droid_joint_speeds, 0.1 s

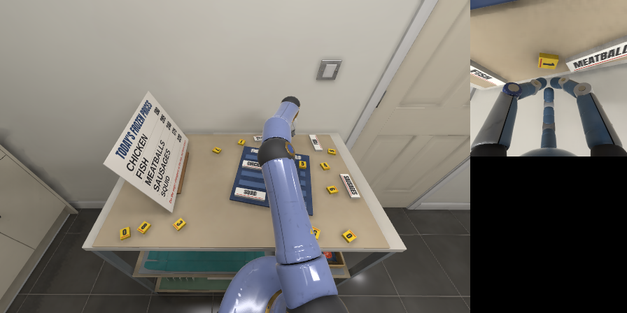R joints -14 67 -52 49 50 49 -64, 803 -94 72, 47 -17 -86, 70 66 26, 8, tips 0 -12 146, 11 6 146, -10 6 146. Torso joints 505. Base. Camera 21 151 682, 70 1 -71, 1 -100 0

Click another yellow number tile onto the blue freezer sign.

[0.01, 0.10, 0.09, 0.05, 0.02, -0.17, -0.03, 0.94, 0.000, 0.000, 0.000, 0.000, 0.000, 0.000, 0.000, 0.000, 0.000, 0.001, 0.000, 0.000, 0.00]
